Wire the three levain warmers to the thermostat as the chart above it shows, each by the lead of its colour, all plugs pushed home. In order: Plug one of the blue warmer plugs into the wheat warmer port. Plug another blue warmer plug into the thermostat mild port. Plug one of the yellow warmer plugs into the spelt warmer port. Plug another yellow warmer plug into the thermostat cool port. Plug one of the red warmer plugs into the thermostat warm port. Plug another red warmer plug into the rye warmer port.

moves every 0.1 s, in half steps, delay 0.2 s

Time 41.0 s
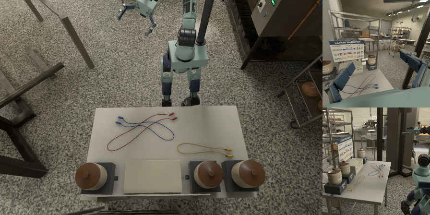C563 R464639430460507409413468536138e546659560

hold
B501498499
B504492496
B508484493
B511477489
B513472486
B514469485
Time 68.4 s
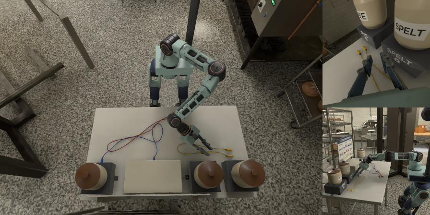C563 R565752308571555457448500415029e574688399

R554522505499482498500
R526514502
R508504502500498500500
hold
hold
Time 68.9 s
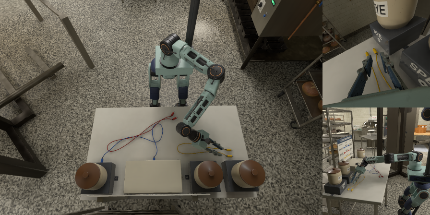C563 R584758309579555472467500405029e574693399

R534508489500498500500e504510502
R566516480e507518503
R570524479500498500500e508522504
R554528483500498500500
R534534489
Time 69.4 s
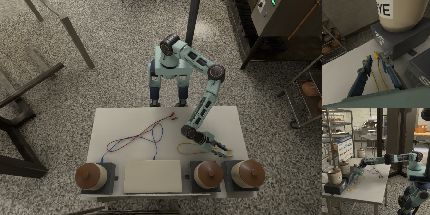C563 R593760307580555474469500405029e575694399

R520536494
R506526498
R502514499
R500506500
hold
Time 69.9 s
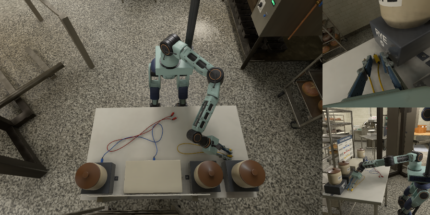C563 R600768305580554475470500405029e575699399

hold
R499504498
R499502498500500500490
R499502498500500500490
R499502498500500500490
R502500499501500502479
hold
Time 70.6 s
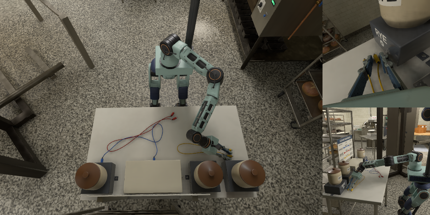C563 R600768305580554475470500405020e574699398

hold
R500496500500502500500
R500472500500508500500e516482516
R498442501499516498500e528462531
R492420503500526500500e539446546
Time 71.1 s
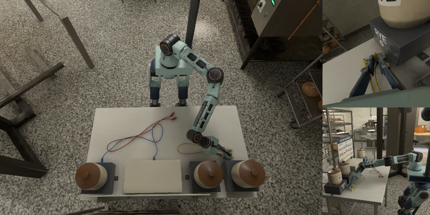C563 R600768304580555475470500405013e575699399

R484412501500534500500e543436560
R473424503500536500500e538436564
R462448509500536500500e532452558
R451470509500538500500e529468553
R443484512501538502500e526478550
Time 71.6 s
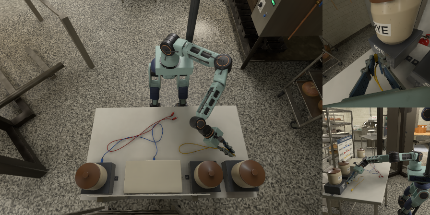C563 R596748305571554455447500415013e584685411

R437498514501538502500e523488545
R434506516500538500500e519488543
R432508517500536500500e517490539
R432508514500536500500e517496537
R436512512501538502500e516502535
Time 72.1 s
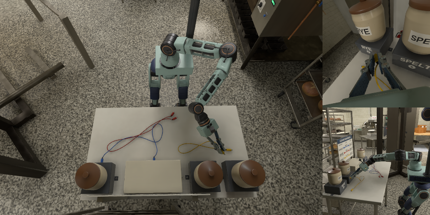C563 R583744308554554436423500436013e591679424

R441518509501538502500e516504535
R447524504500538500500e516512530
R453530498500538500500e515516526
R464538490501536502500e513520520
R474544486501534502500
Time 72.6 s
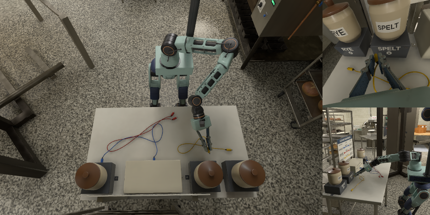C563 R564749311526554420405501469013e595679433

R484542484498528501500
R495532486498520501500
R500518493500512500500
R501506497
hold
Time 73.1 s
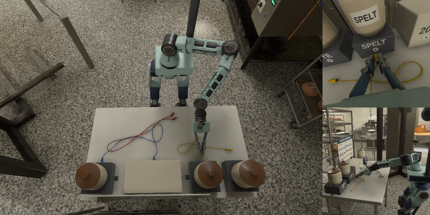C563 R558759308503554416400500497013e597686436

R500500500
R502500499
R501502490
R501502480
R500502478
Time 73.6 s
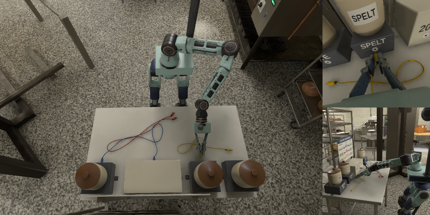C563 R558759307501554416400500499013e597686436

R500500483
R500500486
R500500486
R502498484
R501498480
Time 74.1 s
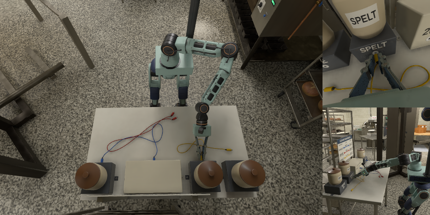C563 R558760302501554416400500498013e596686431

R500498476
R501496473
R502496477
R502496482
R502498492e508524504
